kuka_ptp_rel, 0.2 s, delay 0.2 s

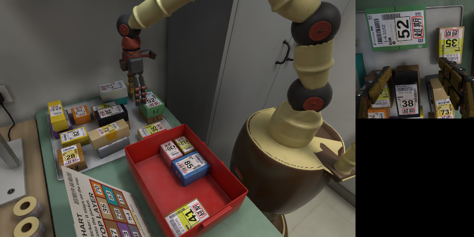R joints 34 19 26 78 1 57 -44, 557 -347 170, 0 1 -100, -18 98 1, 90. Torso joints 156. Base. Camera 657 395 672, -28 -71 -65, -94 33 5

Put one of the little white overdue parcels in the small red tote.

PTP_REL {A1 1.82, A2 6.88, A3 -3.09, A4 -7.65, A5 -0.55, A6 3.79, A7 -1.11}
